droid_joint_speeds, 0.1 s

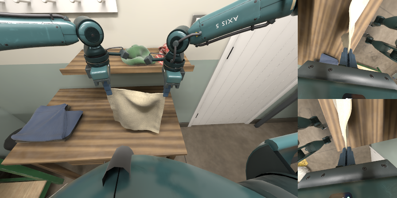R joints 135 31 -139 110 -56 57 -27, 429 -154 1088, 2 8 -100, 98 -17 1, 2. L joints 112 24 -106 94 110 -82 -22, 462 73 1111, 0 0 -100, -100 -4 0, 3. Torso joints 474. Base. Head -12 46. Camera 109 -16 1403, 68 -14 -72, -20 -98 0

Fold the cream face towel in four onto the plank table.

[0.00, 0.02, 0.15, -0.02, -0.09, 0.28, 0.09, 1.00, -0.07, 0.03, 0.00, 0.05, -0.07, 0.03, -0.36, 1.00, -0.005, 0.000, 0.000, 0.00, 0.00, 0.00]
